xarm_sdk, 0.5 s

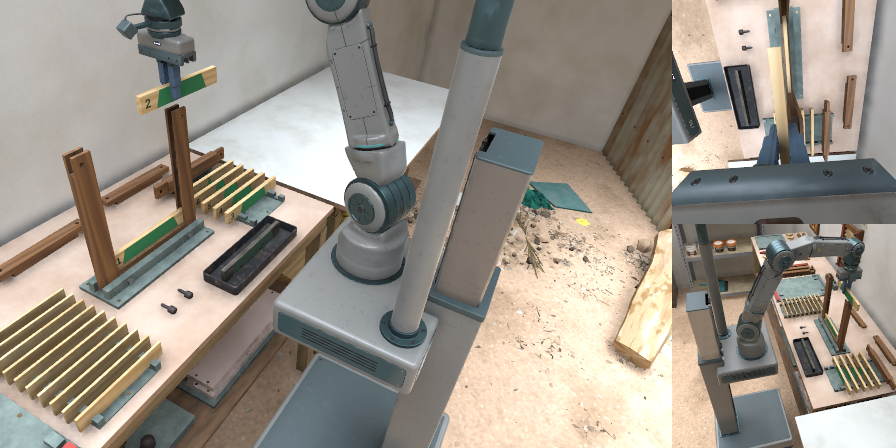R 551 29 407, -1 0 -100, 100 -1 -1, 11. Base. Camera -167 770 827, 30 -74 -60, -89 -45 10
arm.set_servo_cartesian([551.3, 29.1, 406.6, -179.5, 0.1, 89.4])
arm.set_gripper_position(86)
base.move(0.0, 0.0, 0.0)

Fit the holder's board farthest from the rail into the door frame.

arm.set_servo_cartesian([570.9, 151.1, 402.3, -179.8, 0.0, 89.5])
arm.set_gripper_position(1)
base.move(-0.1, 0.0, 0.0)
